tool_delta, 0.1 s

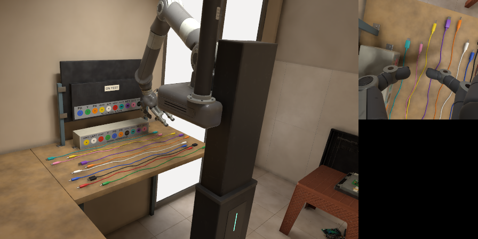R -109 551 1559, 22 95 24, 80 -3 -59, 30, tips 0 -28 158, 30 125 157, 0 26 160, -30 125 157. Base. Camera 675, 3 33 94, 100 -8 0

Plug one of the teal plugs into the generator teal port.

R516494518496490514501t500500500i500500500m500500500r500500500 B500500500
